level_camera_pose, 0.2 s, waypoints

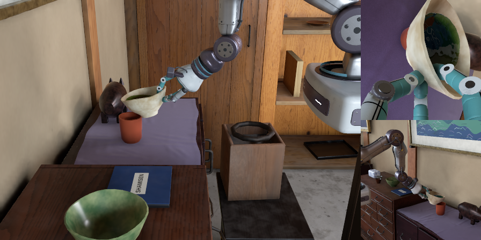R -44 368 1013, -71 67 23, -4 -37 93, 4, tips 0 -3 123, 15 9 124, -6 3 122. Camera 516, 0 39 92, 100 1 0
R489592503429567523496463593004t500500500i500500500m500500500

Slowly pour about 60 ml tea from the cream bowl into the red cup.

R489592504430568523496464593000t500509495i485491491m512493492
